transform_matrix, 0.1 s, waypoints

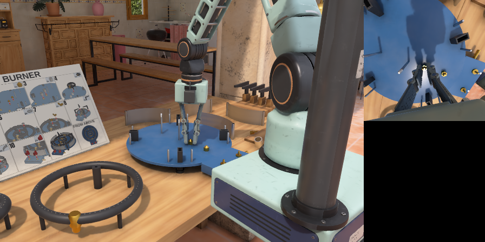R 460 -93 63, 0 0 -100, -74 -67 0, 14. Base. Camera -263 520 462, 73 -59 -34, -62 -78 0
matrix: 0.673 -0.739 0.002 0.460 -0.739 -0.673 0.003 -0.093 -0.001 -0.004 -1.000 0.063; gripper: 0.014
base: 0.000 0.000 0.000

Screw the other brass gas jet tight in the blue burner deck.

matrix: -0.070 -0.998 0.001 0.460 -0.998 0.070 0.001 -0.093 -0.001 -0.001 -1.000 0.063; gripper: 0.000
